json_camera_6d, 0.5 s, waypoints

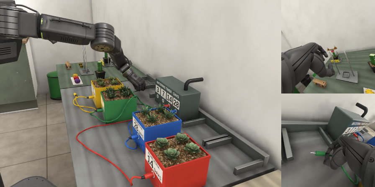R 1 -15 1212, 15 79 59, 85 21 -49, 0, tips 14 30 91, 16 44 92, 5 38 53, -8 35 47, -18 35 43. L -538 -347 1422, 58 63 52, -40 77 -49, 14, tips 14 -20 91, 14 -58 91, 5 -37 63, -8 -34 56, -18 -32 50. Base. Camera 1300, 1 -92 -38
{"right": {"position": [0.001, -0.015, 1.212], "rotation": [0.514, -0.574, 0.637, 0.845, 0.212, -0.491], "gripper": 0.000, "thumb": [0.014, 0.030, 0.091], "index": [0.016, 0.044, 0.092], "middle": [0.005, 0.038, 0.053], "ring": [-0.008, 0.035, 0.047], "little": [-0.018, 0.035, 0.043]}, "left": {"position": [-0.538, -0.347, 1.422], "rotation": [0.713, -0.075, -0.698, -0.401, 0.772, -0.493], "gripper": 0.014, "thumb": [0.014, -0.020, 0.091], "index": [0.014, -0.058, 0.091], "middle": [0.005, -0.037, 0.063], "ring": [-0.008, -0.034, 0.056], "little": [-0.018, -0.032, 0.050]}, "base": [0.000, 0.000, 0.000]}

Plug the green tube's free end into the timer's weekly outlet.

{"right": {"position": [-0.012, -0.003, 1.255], "rotation": [0.546, -0.526, 0.652, 0.828, 0.225, -0.513], "gripper": 0.000, "thumb": [0.016, 0.040, 0.085], "index": [0.018, 0.034, 0.085], "middle": [0.005, 0.037, 0.054], "ring": [-0.008, 0.035, 0.047], "little": [-0.018, 0.034, 0.044]}, "left": {"position": [-0.538, -0.347, 1.423], "rotation": [0.712, -0.076, -0.698, -0.401, 0.772, -0.493], "gripper": 0.015, "thumb": [0.014, -0.020, 0.091], "index": [0.015, -0.059, 0.092], "middle": [0.005, -0.037, 0.062], "ring": [-0.009, -0.034, 0.056], "little": [-0.018, -0.032, 0.049]}, "base": [0.000, 0.000, 0.000]}
